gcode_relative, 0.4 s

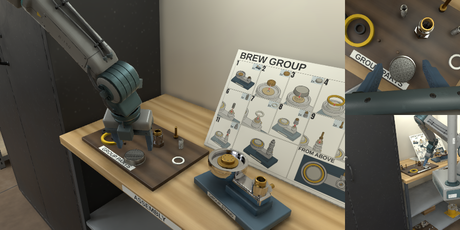R 501 207 57, 16 34 -93, 91 -42 0, 72. Camera 412 -429 468, 26 85 -45, 96 -29 0

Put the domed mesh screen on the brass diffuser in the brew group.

G91 G1 X-1.9 Y0.2 Z-17.1 A0.0 B0.0 C0.6 S72.3
